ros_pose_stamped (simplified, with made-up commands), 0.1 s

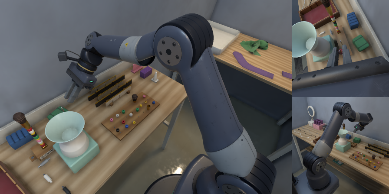R 657 74 195, 13 65 -75, 98 -19 0, 14. Base. Camera 225 267 659, 33 -59 -73, -82 -56 8
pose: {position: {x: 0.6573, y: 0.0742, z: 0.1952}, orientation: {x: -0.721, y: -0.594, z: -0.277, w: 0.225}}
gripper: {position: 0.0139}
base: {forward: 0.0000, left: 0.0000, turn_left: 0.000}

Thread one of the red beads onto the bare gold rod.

pose: {position: {x: 0.6610, y: 0.0818, z: 0.1968}, orientation: {x: -0.713, y: -0.601, z: -0.276, w: 0.231}}
gripper: {position: 0.0087}
base: {forward: -0.0001, left: 0.0002, turn_left: 0.000}
